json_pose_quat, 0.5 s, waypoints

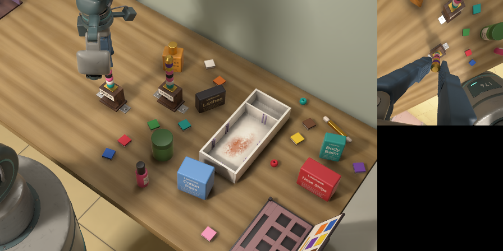R 446 109 167, 1 0 -100, -72 -69 0, 19. Base. Camera -119 -652 1176, 44 39 -81, 66 -75 0
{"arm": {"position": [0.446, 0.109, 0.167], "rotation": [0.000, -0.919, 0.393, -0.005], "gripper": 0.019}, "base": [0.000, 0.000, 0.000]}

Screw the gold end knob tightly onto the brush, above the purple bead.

{"arm": {"position": [0.445, 0.120, 0.167], "rotation": [0.003, -0.567, 0.824, -0.002], "gripper": 0.016}}
